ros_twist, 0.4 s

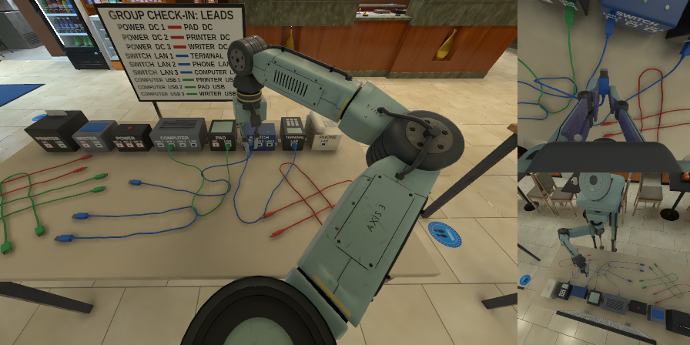R 714 25 933, 3 1 -100, 23 -97 0, 15. Base. Head 0 46. Camera 237 0 1293, 70 0 -72, 0 -100 0

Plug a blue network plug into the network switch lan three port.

twist: {linear: {x: 0.081, y: -0.155, z: -0.165}, angular: {x: -0.01, y: 0.00, z: -0.47}}
gripper: {position: 0.000}
cmd_vel: {linear: {x: 0.000, y: 0.000}, angular: {z: 0.000}}
head: {pan: 0.00, tilt: 0.00}
